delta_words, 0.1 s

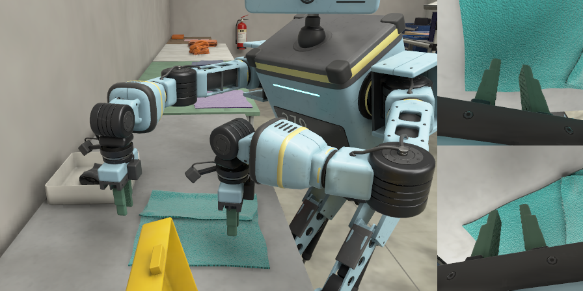R -215 440 823, 2 100 8, 17 -9 98, 25. L 29 468 780, 1 100 8, 16 -8 98, 25. Base. Camera 1330, 0 34 94, 100 1 0

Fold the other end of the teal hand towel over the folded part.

R right 0 tipaway 0 L right 0 tipaway 0 B513508554
